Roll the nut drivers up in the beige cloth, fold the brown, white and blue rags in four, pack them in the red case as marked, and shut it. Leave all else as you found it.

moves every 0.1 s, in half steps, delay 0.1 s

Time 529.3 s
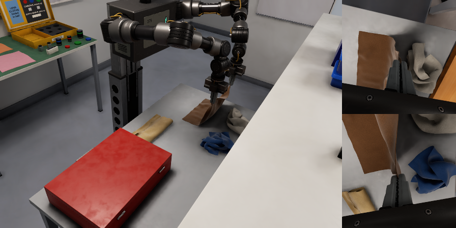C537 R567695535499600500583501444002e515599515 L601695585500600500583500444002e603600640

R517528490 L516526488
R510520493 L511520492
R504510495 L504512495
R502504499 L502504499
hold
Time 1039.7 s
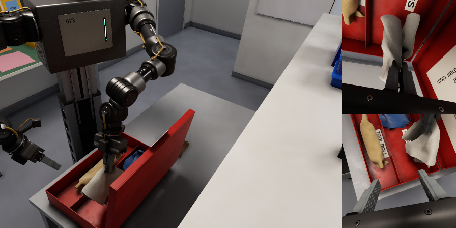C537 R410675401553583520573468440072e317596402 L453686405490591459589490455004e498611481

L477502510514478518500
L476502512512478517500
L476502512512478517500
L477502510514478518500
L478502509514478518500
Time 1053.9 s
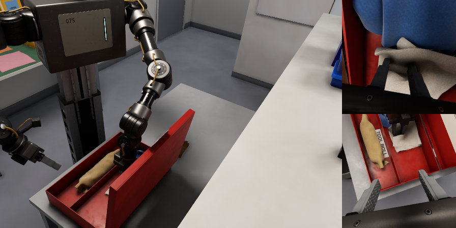C537 R410675401553583520573468440072e317596402 L465732431491599487585500447034e496631487

L491500486
L487500480496500502500
L484500475496500502500
L483500472496500502500
L480498470496500502500
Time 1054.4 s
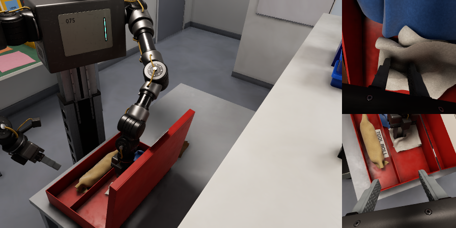C537 R410675401553583520573468440072e317596402 L462733427490598484585500447032e492632486

L480500470496500502500
L480500470498500503500
L482500471496500502500
L482498474496500502500
L484498478496500502500
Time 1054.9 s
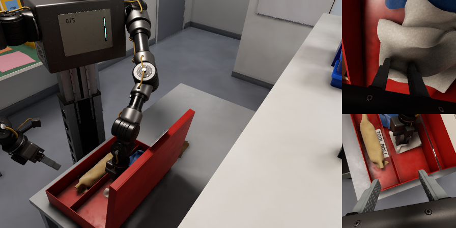C537 R410675401553583520573468440072e317596402 L457733419488597481585501447032e482633483

L489490481496500502500
L491480486
L490468490499500502500
L492462494499500502500
L498460503497502500500
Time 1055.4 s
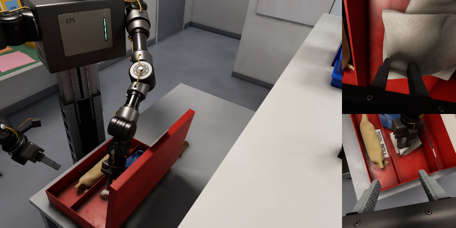C537 R410675401553583520573468440072e317596402 L454728415486597479585501447032e479631481

L501456511497504498500
L506452525498504496500e560464503
L510448533500504497500
L514446544500504497500
L516444548500504497500
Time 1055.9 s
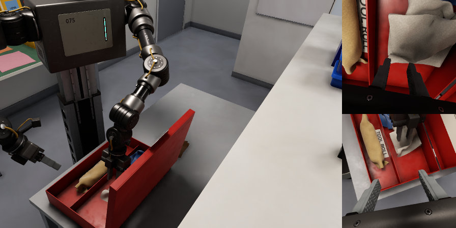C537 R410675401553583520573468440072e317596402 L455716420488597478583498444032e492624482

L518444552500506497500
L519446555500506497500
L520448556498504496500
L520450556498504496500e551462519
L518454552501504496500e541464516
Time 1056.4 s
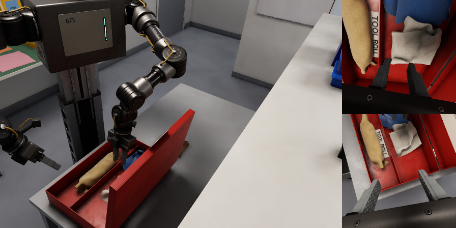C537 R410675401553583520573468440072e317596402 L460702434490597476581494441032e509616487

L516460548501504496500e533470516
L514468538500504497500
L511478529500504497500
L508488516
hold
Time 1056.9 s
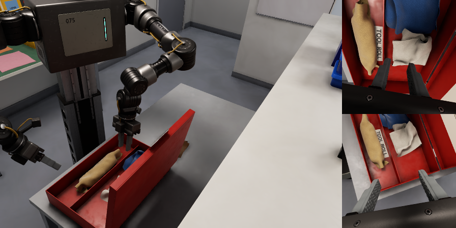C537 R410675401553583520573468440072e317596402 L463693443492597475578491439032e518609491

hold
hold
L494516485502498501500
L489532469503496502500
L484546455505496504500
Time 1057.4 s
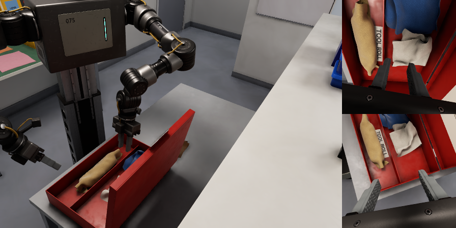C537 R410675401553583520573468440072e317596402 L463695442492597476579492439032e517609491

L485552448505494504500
L481560445504494505500
L483562444502494504500
L485562448502494504500
L485560453502494504500
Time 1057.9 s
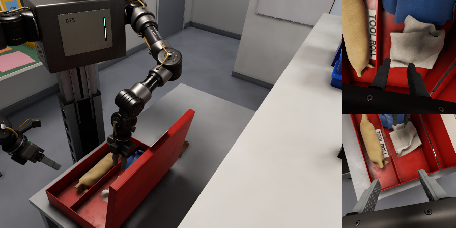C537 R410675401553583520573468440072e317596402 L459708430490597480582497442032e505618486

L488554463502494504500
L492550474503494502500
L497548485
L497544490
L499538494499500502500
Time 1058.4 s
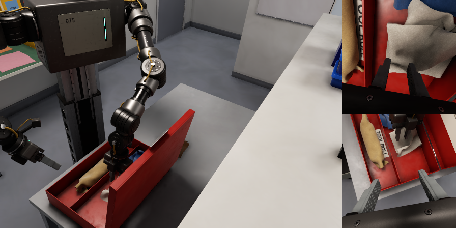C537 R410675401553583520573468440072e317596402 L456723421488598482584501446032e490627483

L500536497
L500530497
L500522497
hold
L499504502
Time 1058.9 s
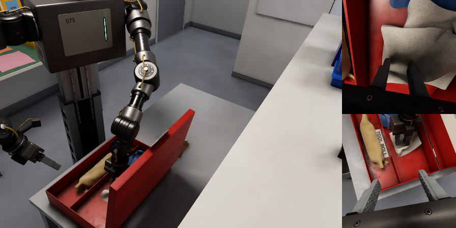C537 R410675401553583520573468440072e317596402 L456731420487598482584501446032e483632483

hold
hold
hold
L500500500
L500502500
L500504500
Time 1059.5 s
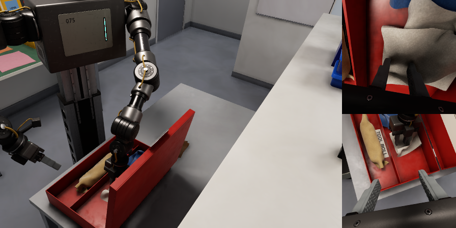C537 R410675401553583520573468440072e317596402 L456731420487597482584501446032e483632483

L500506500
L500506500
L500506500
L502506501
L502506501500500500497
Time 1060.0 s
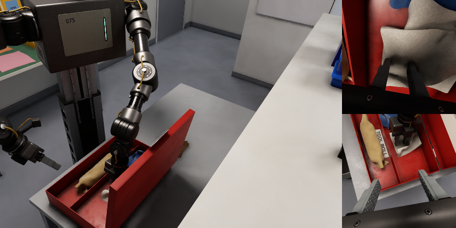C537 R410675401553583520573468440072e317596402 L456733420487598482584501446032e481633483

L500506500
L500500500
hold
hold
hold
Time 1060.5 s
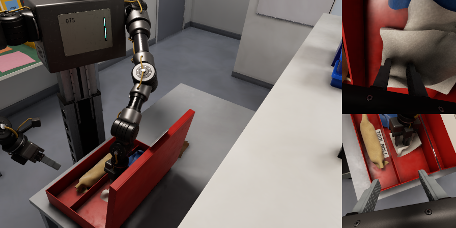C537 R410675401553583520573468440072e317596402 L456733420487598482584501446029e481634483

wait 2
L500500503
L504500508
L509500514
L514500518
L514500518
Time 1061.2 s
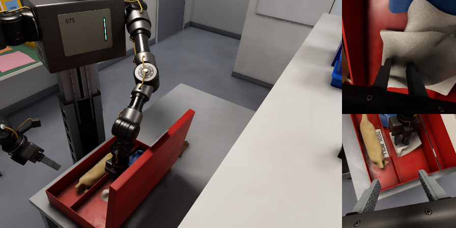C537 R410675401553583520573468440072e317596402 L457733421487598482584501446029e484634484

L515500519
L513500520
L513500520
L511498519
L510490513
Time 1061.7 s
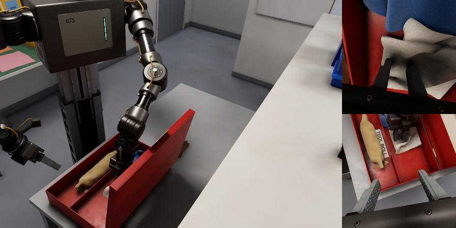C537 R410675401553583520573468440072e317596402 L460733426487598482584501446029e492634487

L507478508
L504458508
L506444509
L505456506
hold
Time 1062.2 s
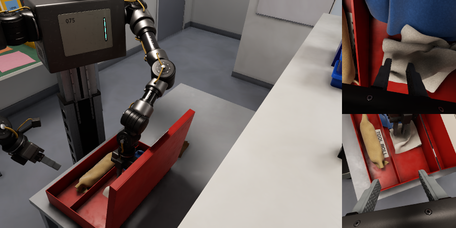C537 R410675401553583520573468440072e317596402 L462725429487597482584501446029e500630488

hold
L500500500
hold
R500500503500504503500 L501488506500500500504
R498498506501510508500 L503468512
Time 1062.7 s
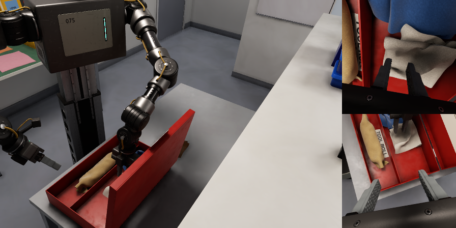C537 R410675401553583520573468440072e317596402 L463723429487598482584501446029e501629488

R497498510503514512500 L507448520498500499506e540468508
R499498514505514514500 L511434529e549458512
R498500519505514516500 L514426534499500502503e555456517
R497498520503516515500 L516422538
R497500520503516515500 L521426541499498502500
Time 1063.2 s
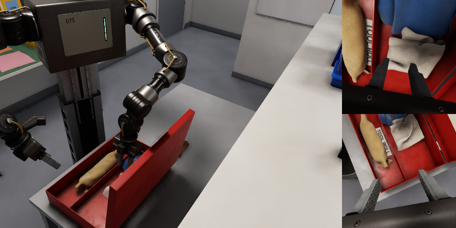C537 R410675404546587517569477431072e320595401 L464710434487597481584500446038e511621491

R497500523505516514500 L523432543
R499500524505516514500 L526444542500500500504
R501502526505518514500 L529454545499502502500
R501504528505518514500 L533460548
R503506532503518512500 L538464552500500503500
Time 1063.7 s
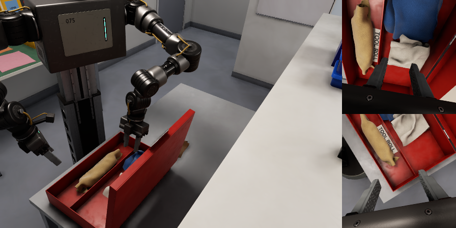C537 R409675409538592514560487421072e324593399 L470694445487597479585500447042e524613498

R503506535504518511500 L541464554498500503503e552470550
R502508540504518511500 L544466561e557476561
R504508538504520511500 L545470562499500502500e554478564
R503508535503520512500 L547472564499500502500
R503508532505518514500 L551474565498500503504
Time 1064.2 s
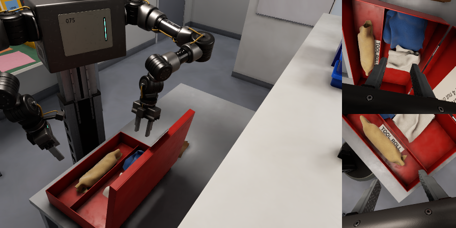C537 R410677418530595512547496412072e332593396 L481685460485596477585500447045e538607512

R502506530506518512500 L551476565
R502506524506518512500 L550480563499500502500
R499504517504520511500 L548482562499500502500
R498502509503516510500 L548484562498500503500
R499500504 L550486563498500503500
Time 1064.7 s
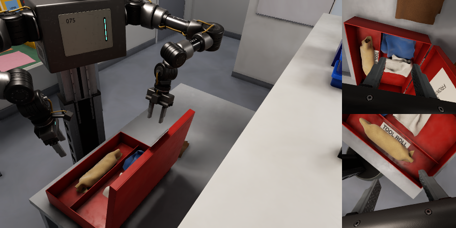C537 R410678424523597512533504406072e341593394 L493680474484595475585501447049e550603533

L553490566496500502500
L556490568496500502500e522486613
L558488572496500502500
L558488569498500503500
L558492569498500503500
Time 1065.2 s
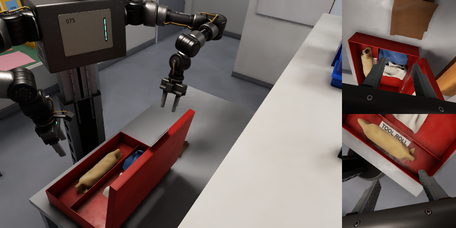C537 R410678425520597511528505404072e343593394 L508676493482594471585500447049e556601560

L556492565495500504500
L551492559495500504500
L545494552
L537496544498500503500
L530496533496500502500
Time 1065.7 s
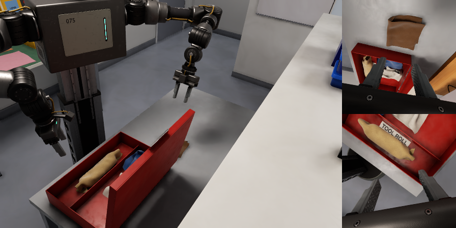C537 R410678425520597511528505404072e343593394 L521674509479592468585501447049e554599587

L520498520496500502500
hold
L502500501
hold
hold
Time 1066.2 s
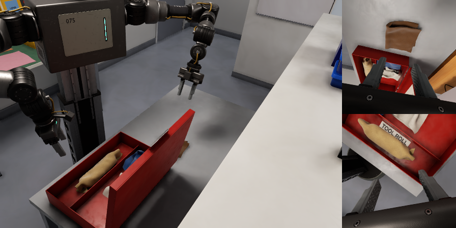C537 R410678425520597511528505404072e343593394 L526673513477591466585501447049e552598596

B500500503
B500500513
B500500528
R503500502 L502500504 B500500542
B500500553
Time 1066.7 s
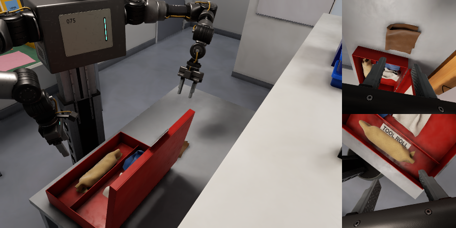C537 R415678426520597512532505405072e349593392 L526673518479591466587501450049e550598602

B500500561
R501498501 L500500503 B500500568
R500500500 B500500573
B500500573
B500500569
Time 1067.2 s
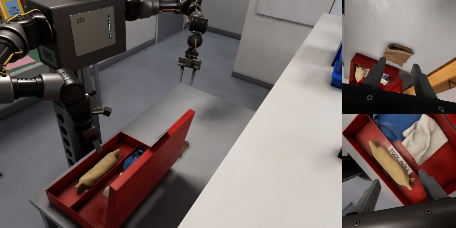C537 R442678433516597516553505416072e386593384 L528673550488591461596501472049e531598636

B500500564
B500500556
B500500545
B500500531
R498500496 B500500517
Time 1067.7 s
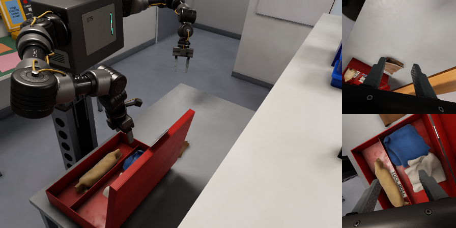C537 R466678446512597520571505430072e422593385 L523674579497591459600501495049e506598663

L500500496
R497500497
hold
hold
hold
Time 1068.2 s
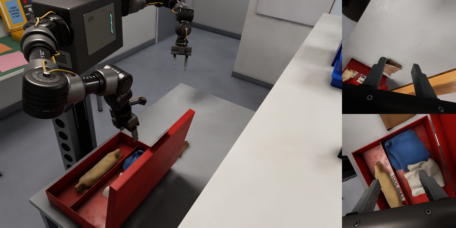C537 R468678447512597520573505432072e427593386 L522674582498591459600501498049e502598666

R509502516497506503500
R516504530493512505500
R526506543491514506500
R531508550490516508500
R536512559490516508500
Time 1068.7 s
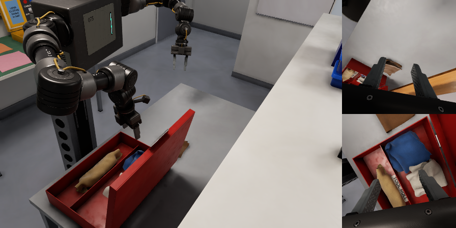C537 R471679452510598516568505427072e437593391 L522673582498591460600501498049e502598666

R539514564492516507500
R540516568491514506500
R540518568491514506500e591500588
R542520572492514507500e585486600
R543522569492516507500e576486599
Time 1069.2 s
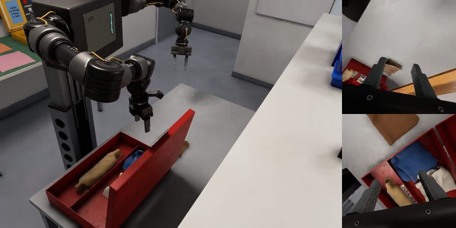C537 R481683468505600507558503418072e461594409 L522674582498591460600501498049e502598666

R544522567491516506500e567500592
R540524562491516506500e555516588
R539526560494514502500e543518580
R540534557496514501500
R545538558497514499500
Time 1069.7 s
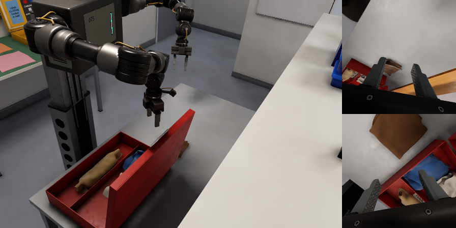C537 R491689485500600500546500411072e477594433 L522674582498591459600501498049e502598666

R545546558497516499500
R546550555499514496500
R542554550499514498500
R533556541497514499500
R526558533497514497500
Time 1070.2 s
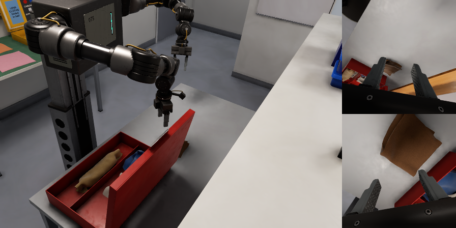C537 R503701499500600498534498406072e483604451 L522674582498591459600501498049e502598666

R519562525499510496500
R514566518499508498500
R509562512497506499500
R506552509
R501532504499502498500
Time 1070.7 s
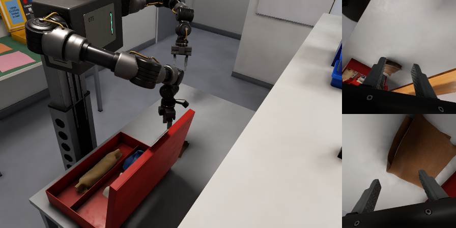C537 R507715505500600496525496403072e482617463 L522674582498591460600501498049e502598666

hold
hold
hold
hold
hold
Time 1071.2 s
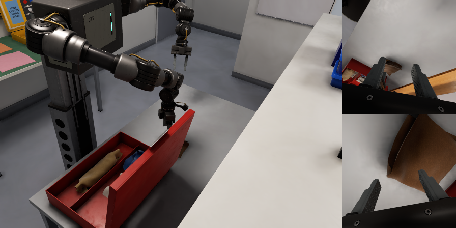C537 R508721506501600495524495403072e482620464 L522674582498591459600501498049e502598666

hold
R503500501
hold
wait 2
R500512500
R497528499
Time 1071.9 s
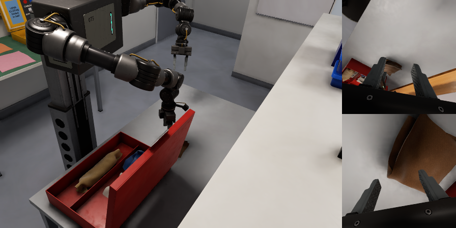C537 R508721506501600495524495403072e482620465 L522674582498591459600501498049e502598666

R497540499
R497546499
R497542499
R496532500499500498500
R497518499
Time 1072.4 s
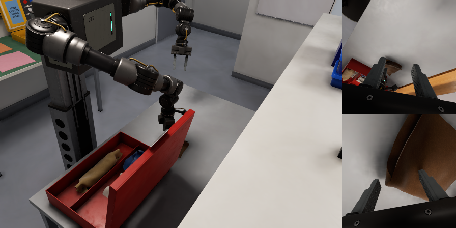C537 R508730506501600495524495403072e480626467 L522674582498591459600501498049e502598666

hold
hold
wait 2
R500502500
R500506500
R500508500
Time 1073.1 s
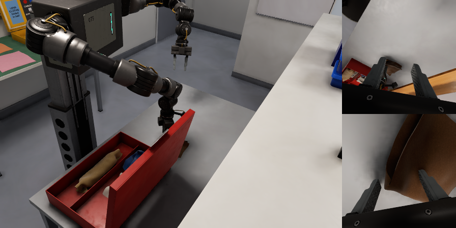C537 R507733506502600495524494403072e479628468 L522674582498591459600501498049e502598666

R500506500
R500506500
R500506500
R498506501
R498506501
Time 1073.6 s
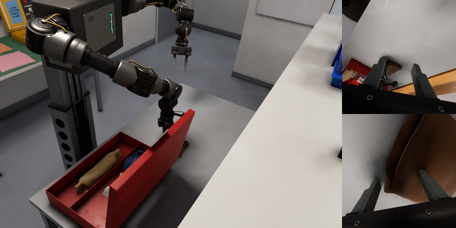C537 R508735506502600495524494403072e479629469 L522674582498591459600501498049e502598666

R500506500
R499506498
R500500500
hold
hold
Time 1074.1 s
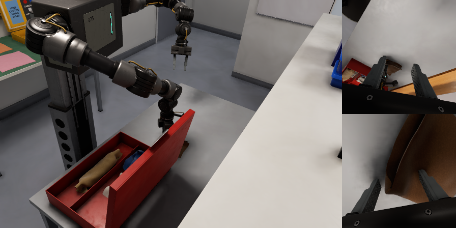C537 R507735506502600495524495403072e479630469 L522673582498591459600501498049e502598666

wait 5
R499502498
R499504498
R499506498500500500493
R500504496
R501504491498500501488
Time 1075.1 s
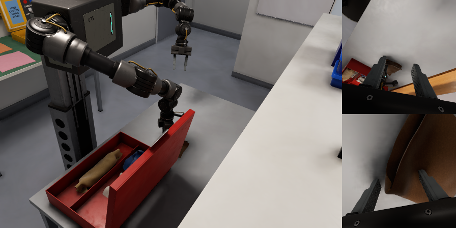C537 R508735506502600495524495403071e478630469 L522673582498591459600501498049e502598666

R503504486
R503502486500500500490
R503502486499500498490
R503504490500500500495
R501504491
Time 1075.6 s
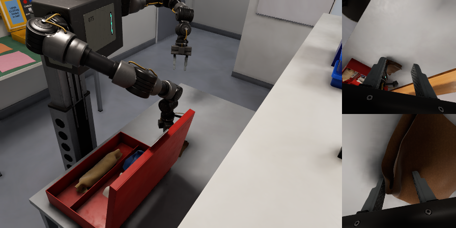C537 R508735504502600495524495403049e478630468 L522674582498591459600501498049e502598666

R501502491500500500494
R501504491
R501504491500500500493
R503504490
R501504493
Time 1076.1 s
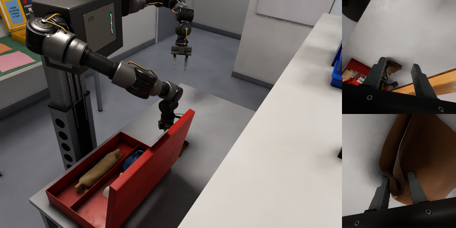C537 R508735502502600494524494403031e478630466 L522674582498591459600501498049e502598666

R501504493
hold
hold
hold
R499502496501500502494
R500502496
